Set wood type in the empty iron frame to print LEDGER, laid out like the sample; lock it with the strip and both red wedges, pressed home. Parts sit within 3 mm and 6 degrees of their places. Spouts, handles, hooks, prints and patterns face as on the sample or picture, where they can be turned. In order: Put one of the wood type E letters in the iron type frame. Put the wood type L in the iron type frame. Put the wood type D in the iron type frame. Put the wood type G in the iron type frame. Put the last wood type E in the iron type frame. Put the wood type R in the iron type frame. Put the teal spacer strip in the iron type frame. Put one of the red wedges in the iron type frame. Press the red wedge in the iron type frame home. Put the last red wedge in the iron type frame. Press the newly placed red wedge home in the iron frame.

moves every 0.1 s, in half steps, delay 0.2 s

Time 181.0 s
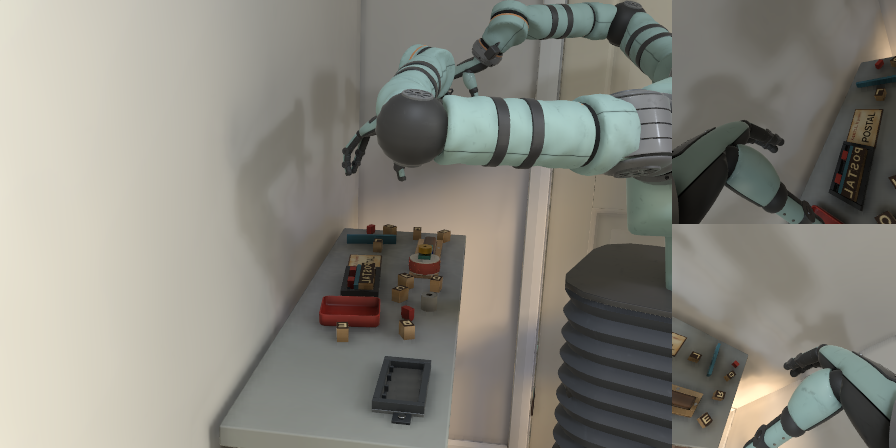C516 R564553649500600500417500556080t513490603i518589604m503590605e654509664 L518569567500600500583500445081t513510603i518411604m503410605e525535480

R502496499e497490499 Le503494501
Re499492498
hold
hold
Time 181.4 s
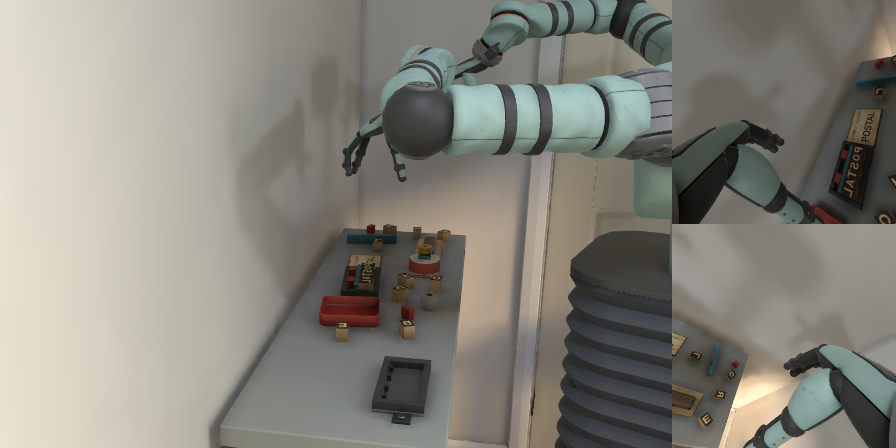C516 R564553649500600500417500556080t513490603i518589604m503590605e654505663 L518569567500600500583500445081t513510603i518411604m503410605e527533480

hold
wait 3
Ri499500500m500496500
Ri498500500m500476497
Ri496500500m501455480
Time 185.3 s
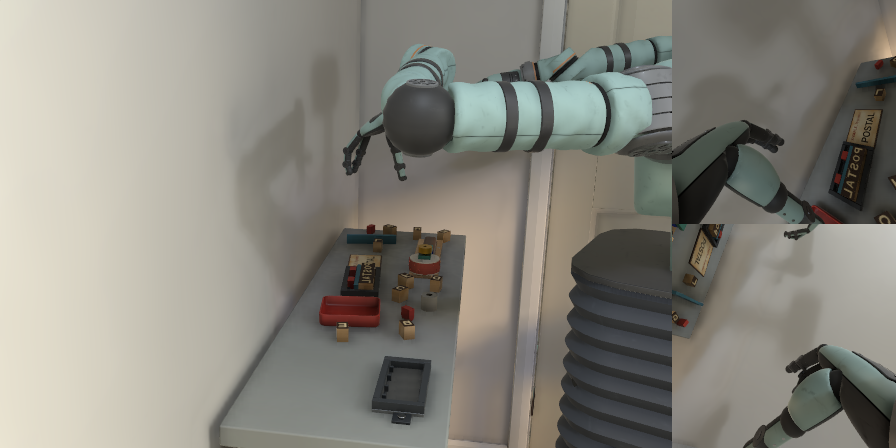C516 R579555674449559562415470457060t513489603i513588604m505537563e694523664 L518569567500600500583500445081t513510603i518411604m503410605e527533480

R570558486430560482500e514494493
R562546482443552483500e510492493
R554536480454544486500e508496494
R543526481465536488500
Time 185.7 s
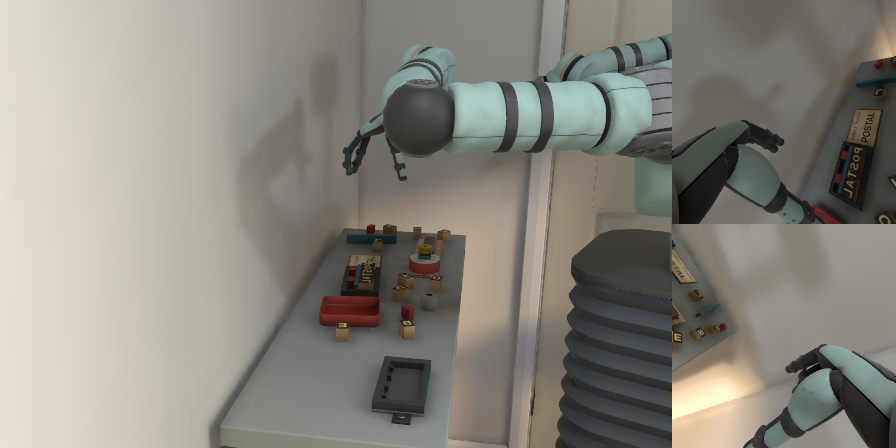C516 R596571674484594529405477522060t513489603i513588604m505537563e698521661 L518569567500600500583500445081t513510603i518411604m503410605e527533480

R532516483476528490500
R523508487484518491500
R513502494492508496500
hold
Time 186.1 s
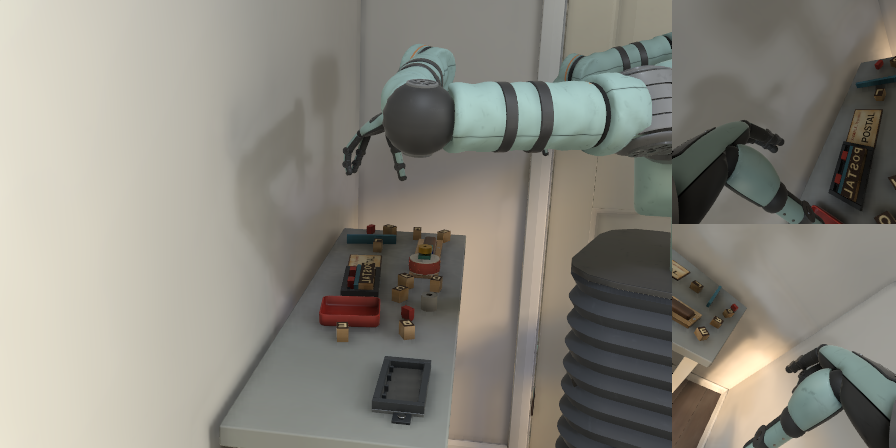C516 R607579669499600502416498554060t513489603i513588604m505537563e700518660 L518569567500600500583500445081t513510603i518411604m503410605e527533480

hold
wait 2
R501496497
R502494496
R502494496
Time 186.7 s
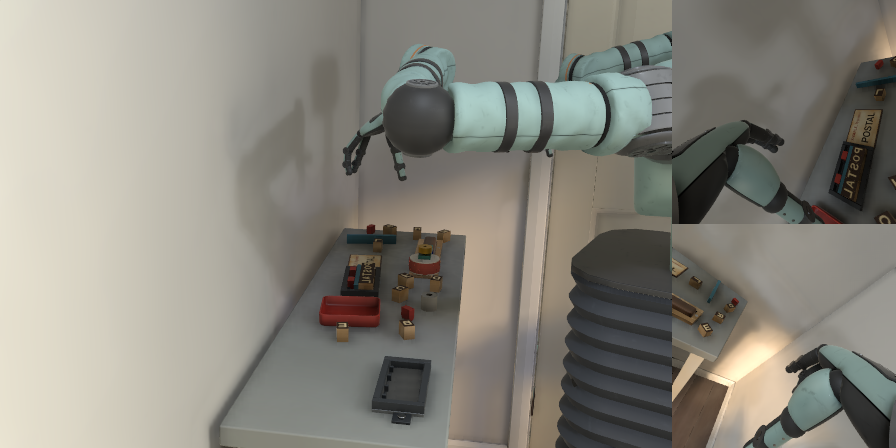C516 R608579669500600500417500555060t513489603i513588604m505537563e700518660 L518569567500600500583500445081t513510603i518411604m503410605e527533480

hold
hold
R491502494500502500500t500505501i500495501 L497494485
R478508489t500510501i500489501 L491492465
R456518482500504500500t500512501i500488500 L483488436
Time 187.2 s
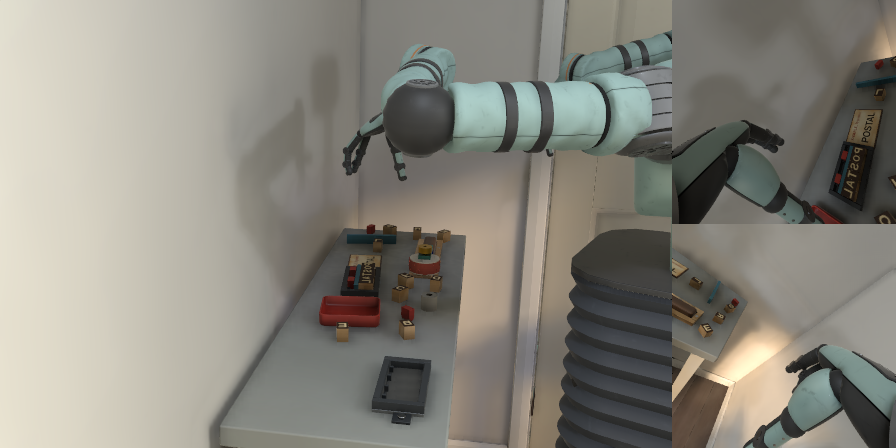C516 R608579669500600500417500555060t513489603i513588604m505537563e700518659 L518569567500600500583500445081t513510603i518411604m503410605e527533480

R434528475500508500500t500513500i500492499 L477484409
R418538469500510500500t500512500i500492499 L470484392
R410546464501510502500t500506500m500500499 L466486383
R408550464501510502500t501520498i501478498m500500497 L467490380
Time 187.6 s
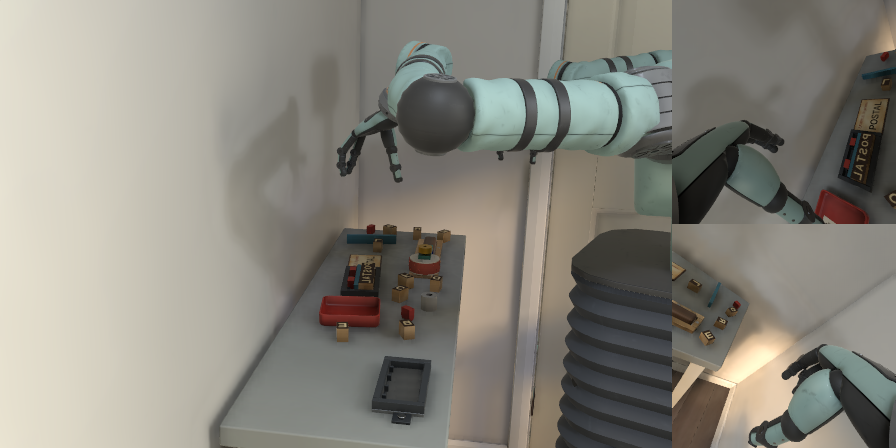C516 R596585664500600499419501559038t513504605i513573605m505537563e686540667 L514567551500600500583500445081t513510603i518411604m503410605e534527460

R409554465501510502500t500503500i500498500m500499500 L468496379
R411558466501510502500t501513498i501488498m500500499 L469502381
R415560468501510502500t499494501i499508501m500500501 L469504383
R429560474501508502500 L469508390
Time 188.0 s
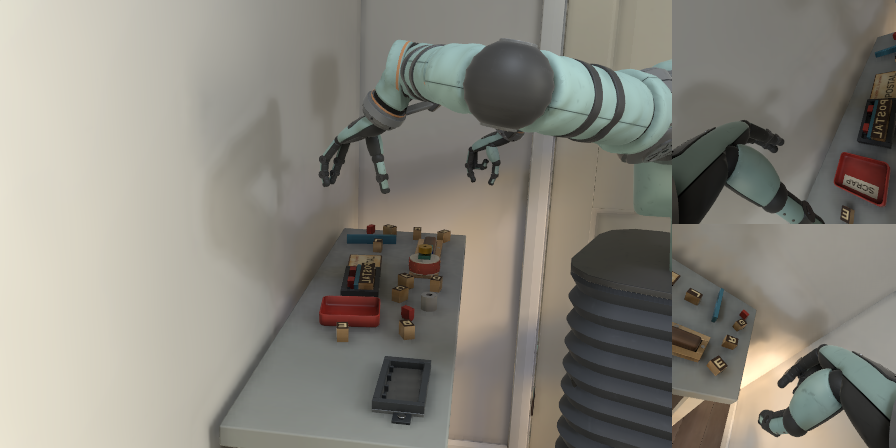C516 R578595657500600499424501564018t513517604i513559605m505537561e668554666 L508566528500600500583500444081t513510603i518411604m503410605e549517443

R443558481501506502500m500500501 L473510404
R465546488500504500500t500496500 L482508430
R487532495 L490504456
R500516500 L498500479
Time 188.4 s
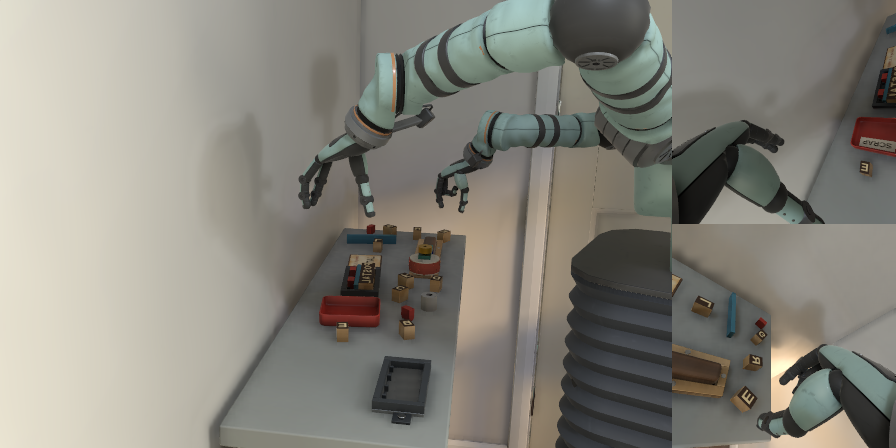C516 R562608651500600500428500569026t512513605i513566606m505537562e650566660 L501568504500600500583500445081t513510603i518411604m503410605e566501437

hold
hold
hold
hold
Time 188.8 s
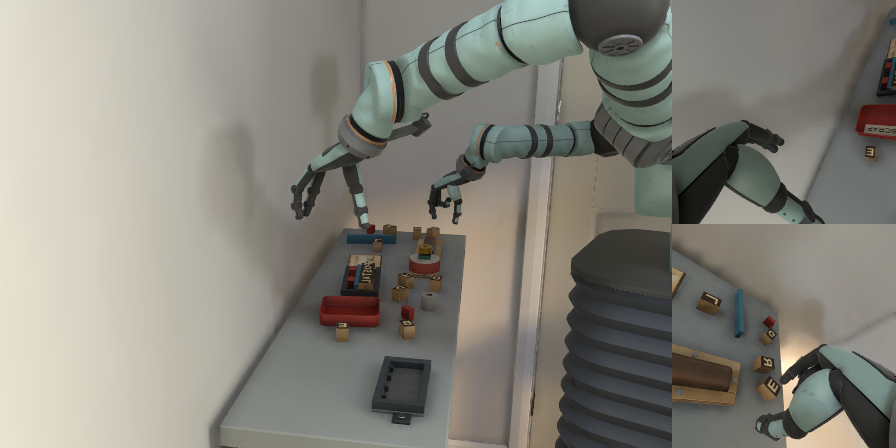C516 R560613650500600500428501569028t513511605i512567606m505537562e648568658 L500569498500600500583500445081t513510603i518411604m503410605e568499436

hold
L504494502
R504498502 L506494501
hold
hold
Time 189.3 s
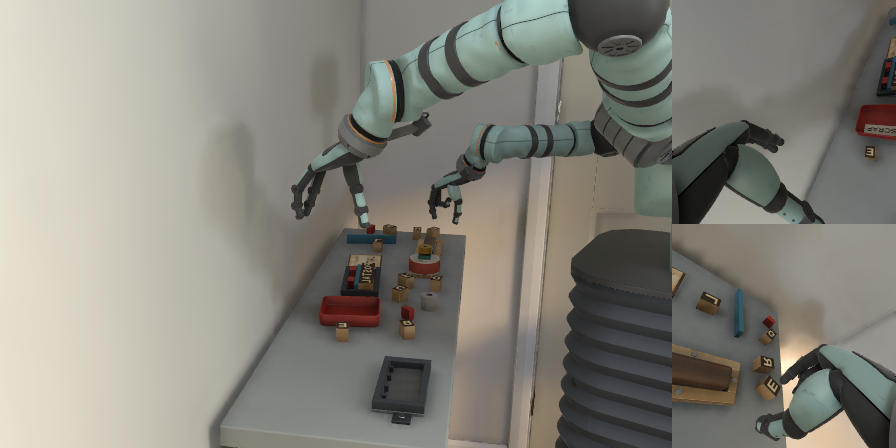C516 R560613650500600500428501569028t513511605i512567606m505537562e649568658 L500569498500600500583500445081t513510603i518411604m503410605e568499436

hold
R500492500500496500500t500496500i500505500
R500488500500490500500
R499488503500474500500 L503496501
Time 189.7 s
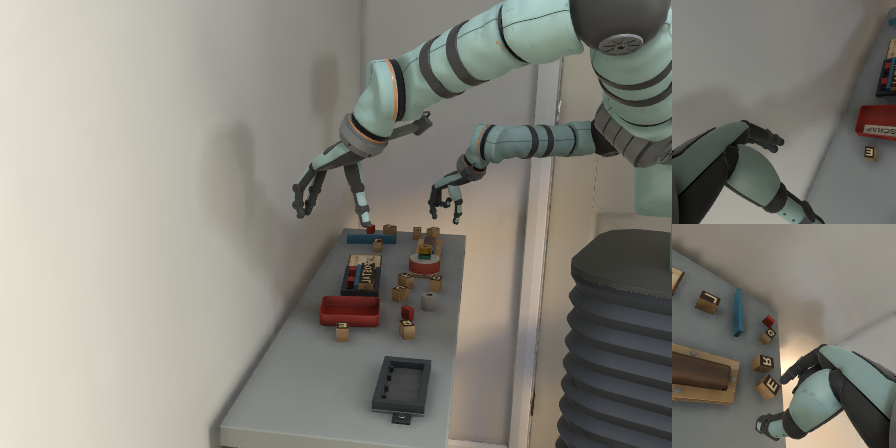C516 R560613650500600500428501569028t513511605i512567606m505537562e649568658 L500569498500600500583500445081t513510603i518411604m503410605e568499436

R499490506500458500500
R496492508499444503500
R496492508498434501500
R496492508500430500500
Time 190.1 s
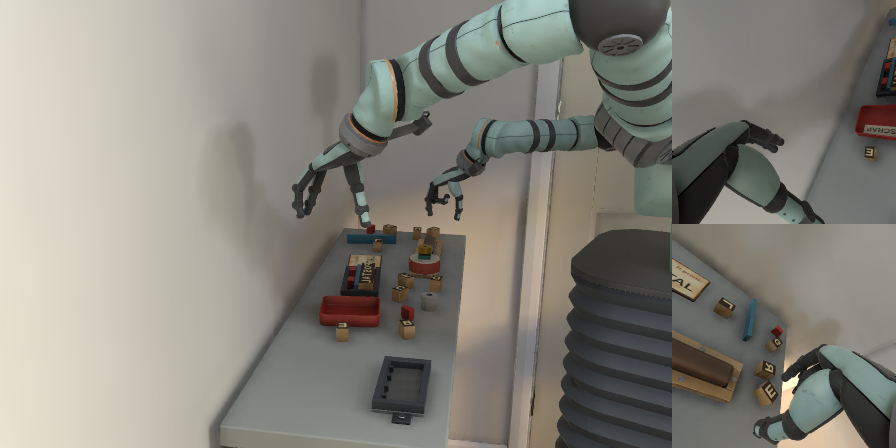C516 R559611651500600500410500544034t512507605i512572606m505537562e652564661 L500569498500600500583500445081t513510603i518411604m503410605e568499436

R494492509500430500500
R492492510499430503500
R494494509499430503500
R494494509500428500500
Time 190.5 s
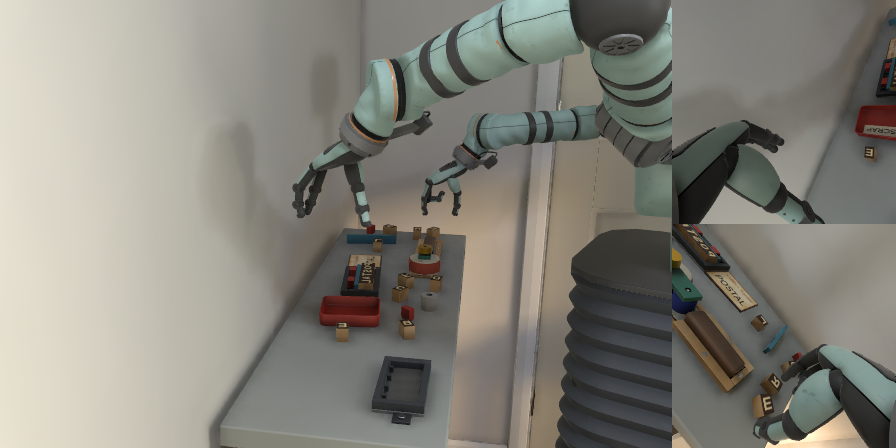C516 R558610653501600500400501499034t512507605i512572606m505537562e653560663 L500569498500600500583500445081t513510603i518411604m503410605e568499436

R493494507500430500500
R493498505501434502500
R495504503501442502500
R498510504500460500500
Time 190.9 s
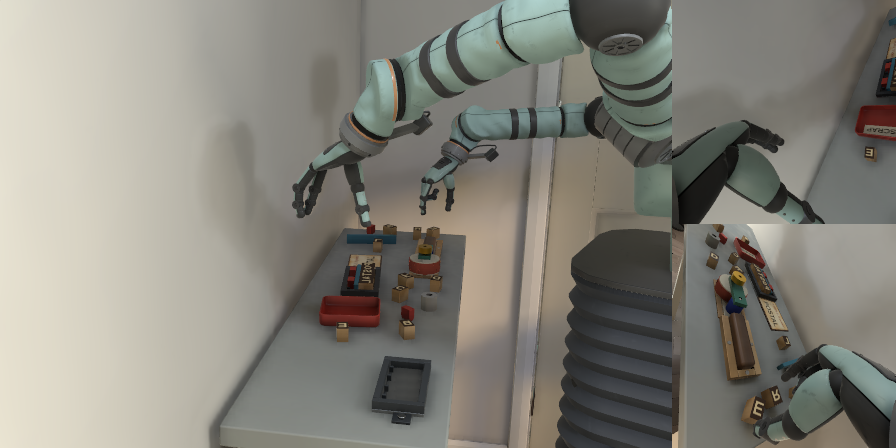C516 R555610655500600500417500444034t512507605i512572606m505537562e645560661 L500569498500600500583500445081t513510603i518411604m503410605e568499436

R501516502500478500500
R502510499
hold
R503498501
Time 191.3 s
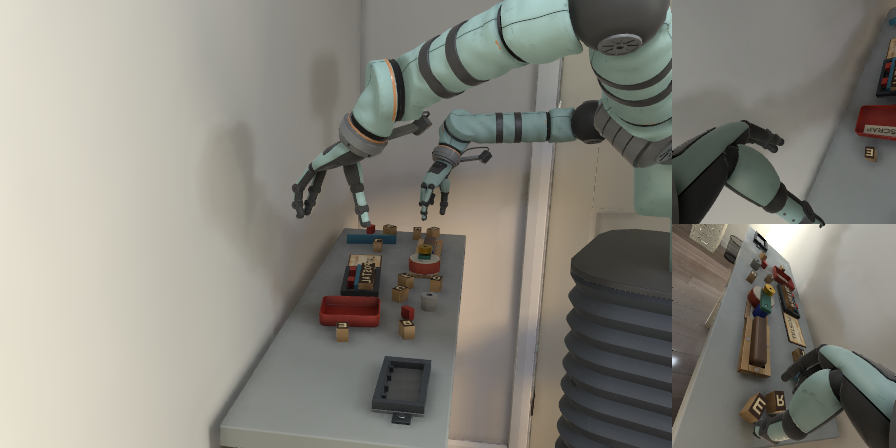C516 R555613655500600499430499429034t512507605i512572606m505537562e640561658 L500569498500600500583500445081t513510603i518411604m503410605e568499436

R503498501
R503500501t500502500i500499500
R503508501t500504500i500497500
R503516501t500504500
R503524501t500504500i500497500
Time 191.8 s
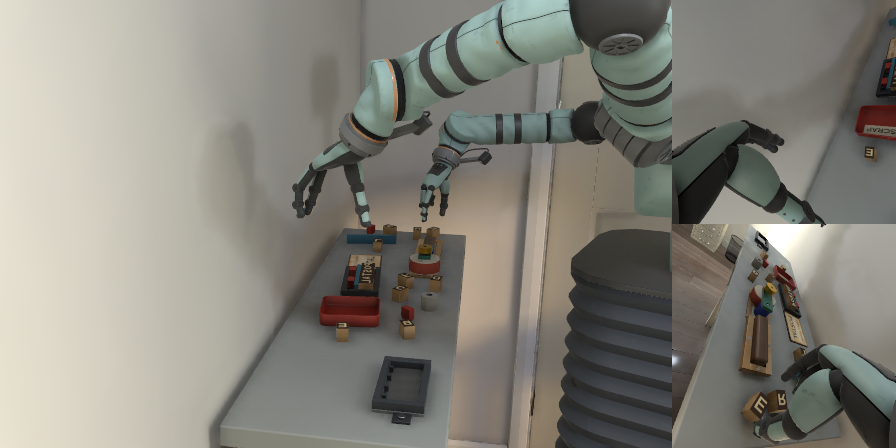C516 R555614656500600500430500429032t513509605i512571606m505537562e640562658 L500569498500600500583500445081t513510603i518411604m503410605e568499436

R504526499t500504500i500496500
R504522499t500504500i500496500
R503514501t500503500i500495500
R503508501t500504500i500494500
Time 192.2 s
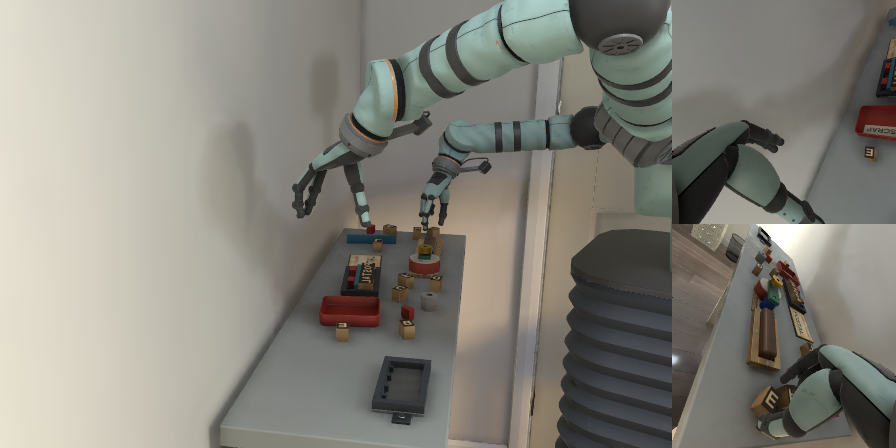C516 R555619656500600500430500429026t513513605i513567606m505537562e639564657 L500569498500600500583500445081t513510603i518411604m503410605e568499436

R502502499t500504500i500494500
R502500499t500504500i500493500
Rt500505500i500493500
Rt500505500i500493500
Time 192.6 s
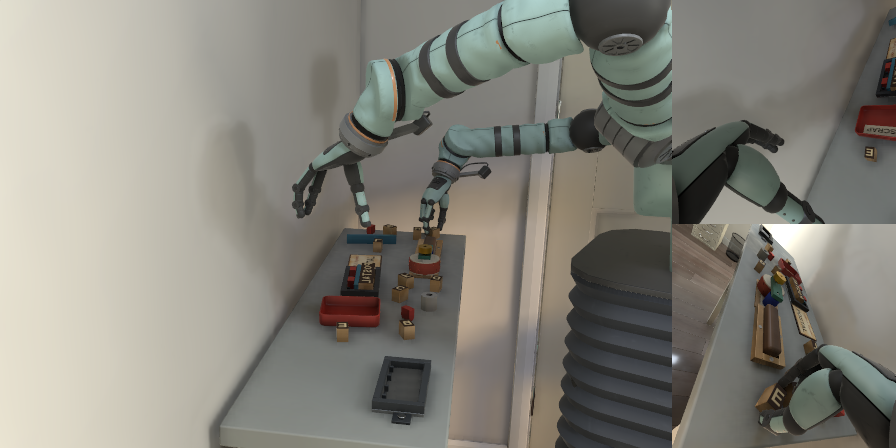C516 R555621656500600500430500429019t513517605i513560606m505537562e639565656 L500569498500600500583500445081t513510603i518411604m503410605e568499436

R503496501t500505500i501493500
Rt500503499i501495499
Rt500509498i501491497m500500499
R503496501t501514496i502486495m500500497
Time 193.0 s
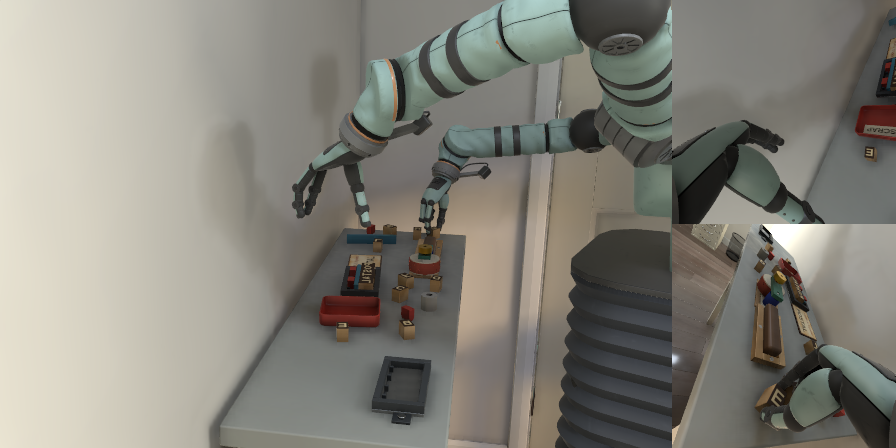C516 R555621656500600500430500429013t513520605i513555606m505537562e639565656 L500569498500600500583500445081t513510603i518411604m503410605e568499436

R503486501t501515496i502486495
R502472499t501516495i502485495m500500497
R505454497t501516496m500500497
R508440494t501515496
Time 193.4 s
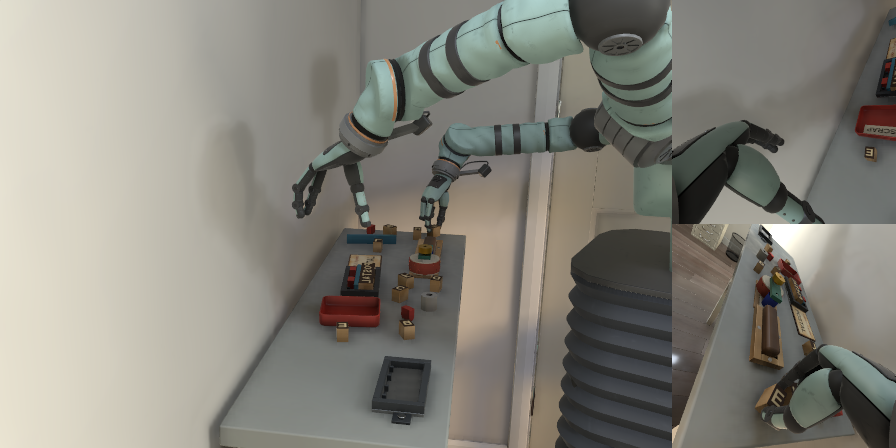C516 R555619656500600500430500429012t513521605i513554605m505537559e639564657 L500569498500600500583500445081t513510603i518411604m503410605e568499436

R516432492
R523434487m500500497
R523450487
R517470489
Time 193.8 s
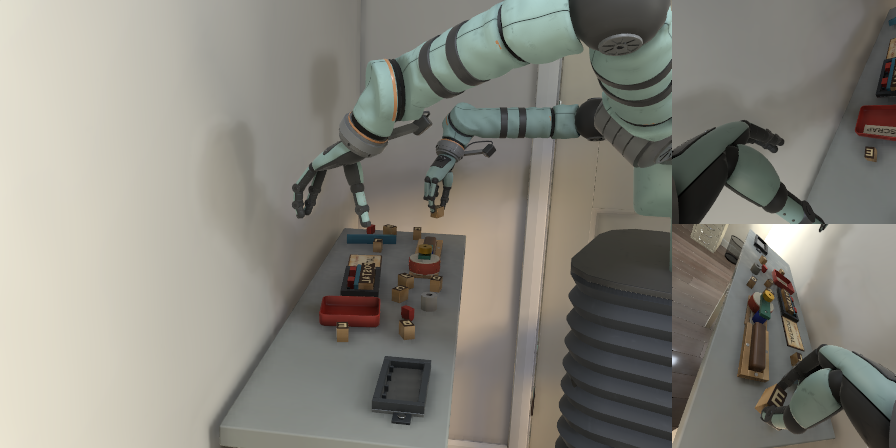C516 R557607654499600500430500429012t513521605i513554605m505537557e642560660 L500569498500600500583500445081t513510603i518411604m503410605e568499436

R508486494m500500498
hold
hold
hold
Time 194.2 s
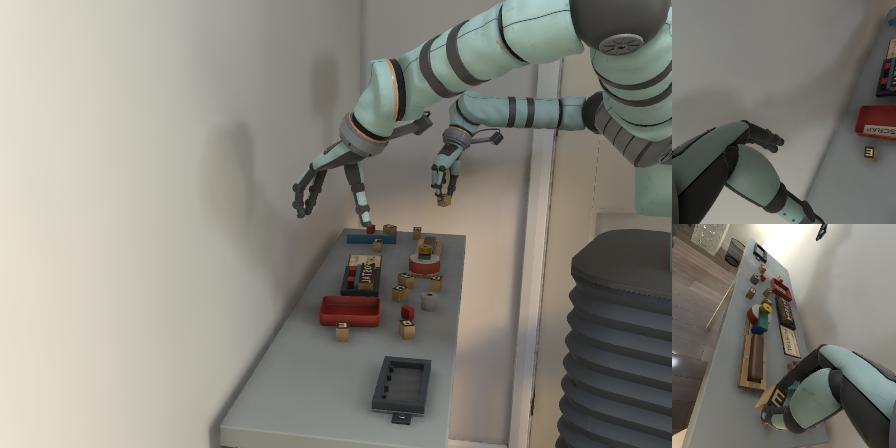C516 R560601653500600500430500429012t513521604i513554605m505537554e646557663 L500569498500600500583500445081t513510603i518411604m503410605e568499436

hold
B500507506
B500519517
B500531529
B500542538
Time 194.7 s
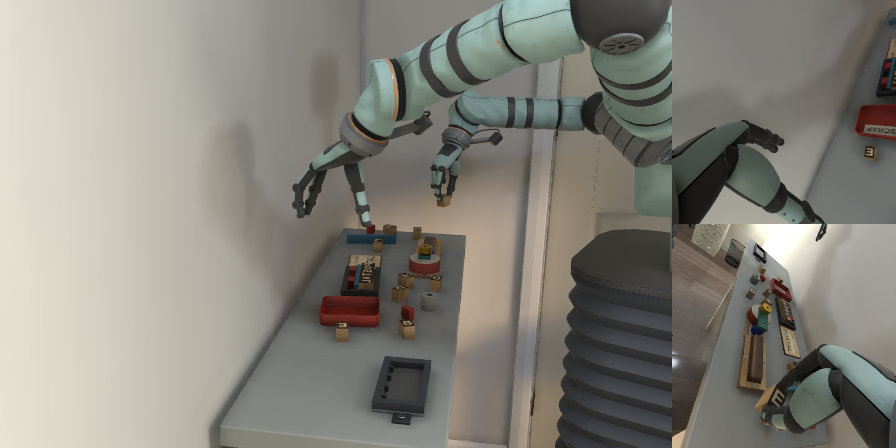C516 R558602651499600499431499428012t513521604i513554605m505537553e641557659 L501568496500600499584500446081t513510603i518411604m503410605e569499431

B500552546
R500494493 B499559553
B499561556
B499561556
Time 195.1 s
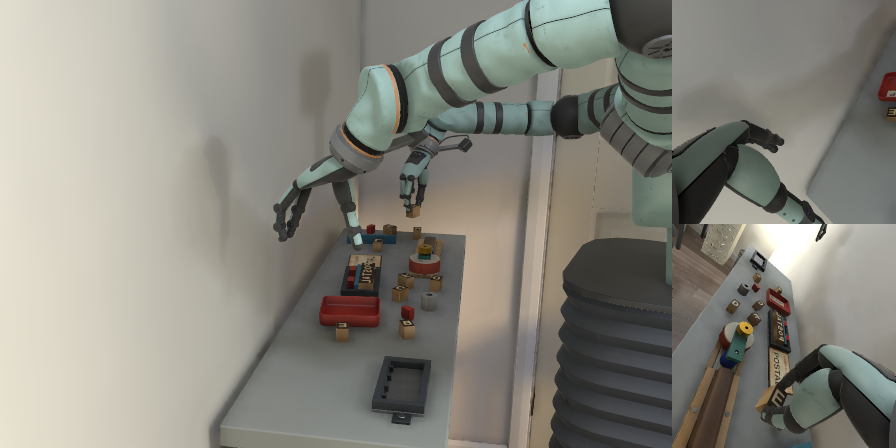C516 R536602626500600499439499421012t513521604i513554605m505537553e621557646 L496569466500600500589500455081t513510603i518411604m503410605e571499412

B499559554
B499555549
B499547542
B500536533
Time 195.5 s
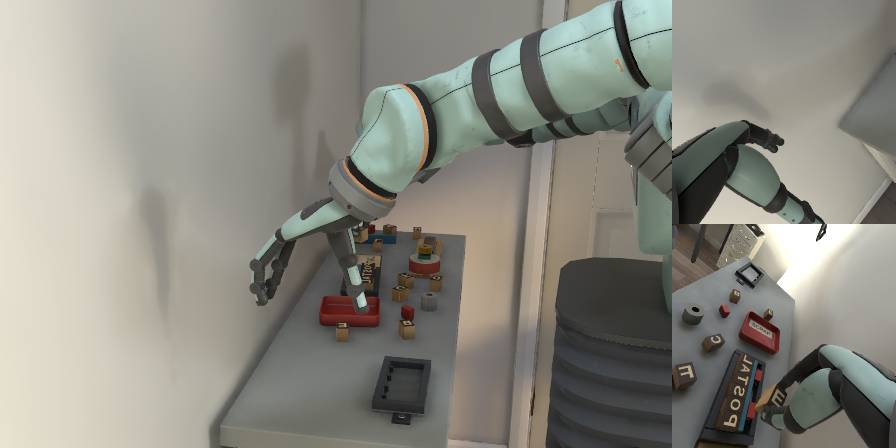C516 R509601583500600500453500412012t513521604i513554605m505537553e590556617 L496569418500600500596500471081t513510603i518411604m503410605e580499378

B500523522
B500511510
hold
hold
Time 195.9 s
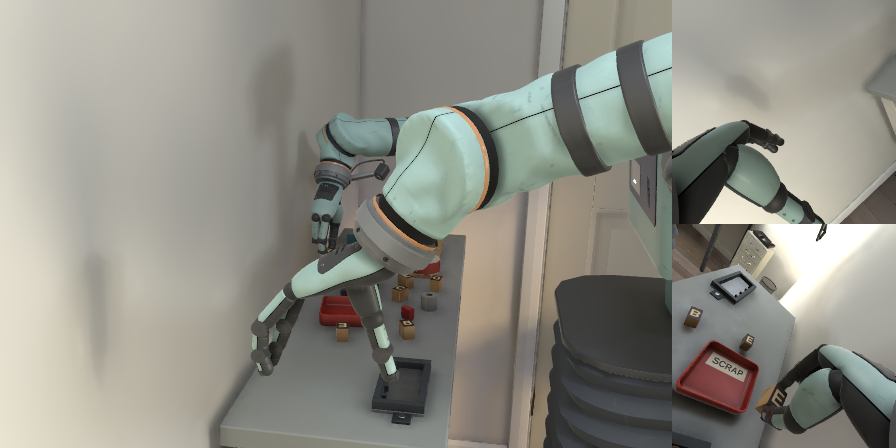C516 R496601553500600500462500407012t513521604i513554605m505537553e573557597 L500570388500600501598500481081t513510603i518411604m503410605e587499358

hold
hold
hold
hold
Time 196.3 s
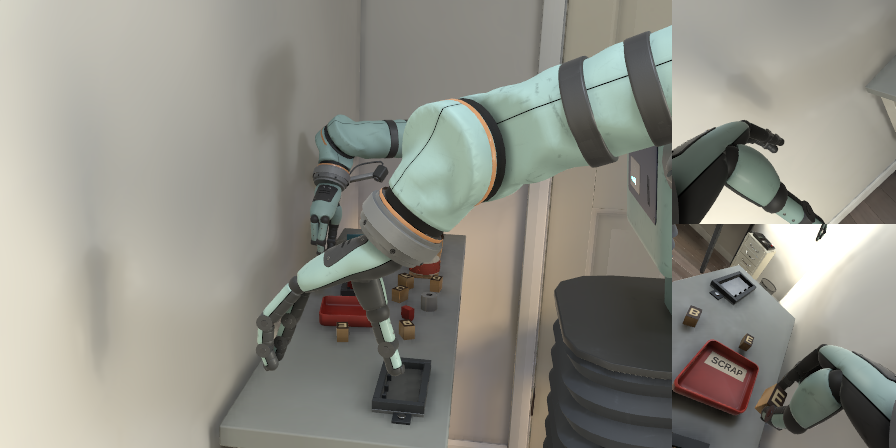C516 R496602554500600499463499407012t513521604i513554605m505537553e572557596 L501568389500600500598500481081t513510603i518411604m503410605e588499357

hold
hold
R507498493500492500500
R513496479500482500500
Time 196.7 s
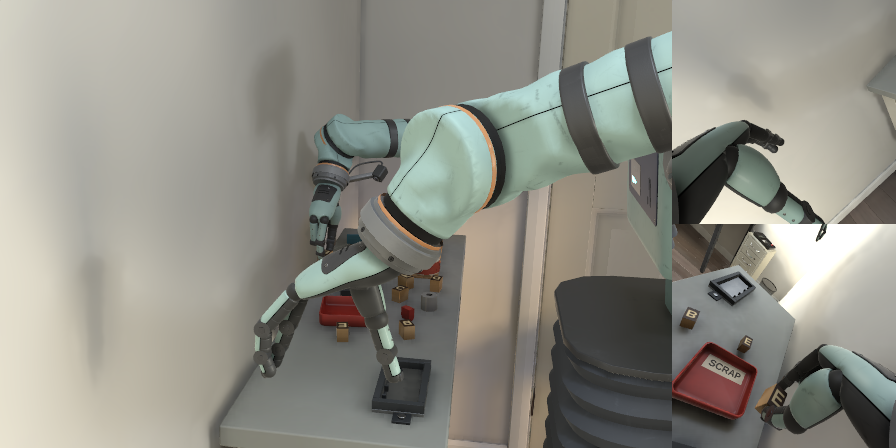C516 R496601553500600500463500407012t513521604i513554605m505537553e572557596 L501569388500600500598500481081t513510603i518411604m503410605e588499357

R521492459500468500500
R529492439500454500500
R536492425500444500500
R541494419500436500500
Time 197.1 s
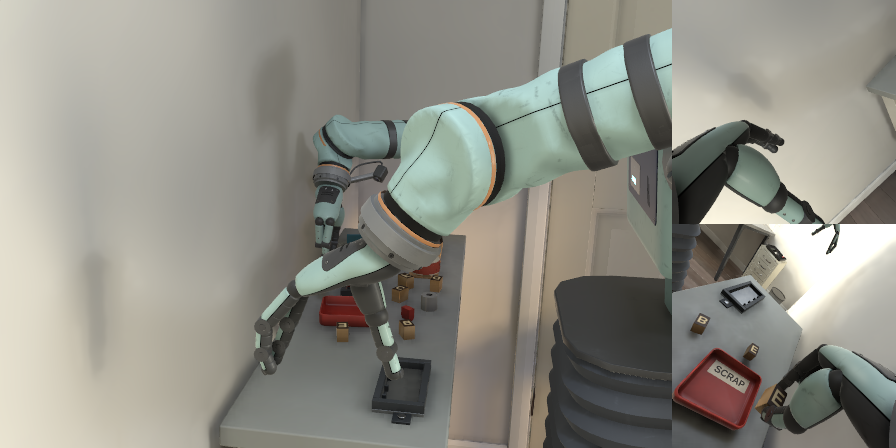C516 R499601547500600500480500402012t513521604i513554605m505537553e569557593 L501569388500600500598500481081t513510603i518411604m503410605e588499357

R542498416500434500500
R542500416500434500500
R542502416500434500500
R542506416499434498500
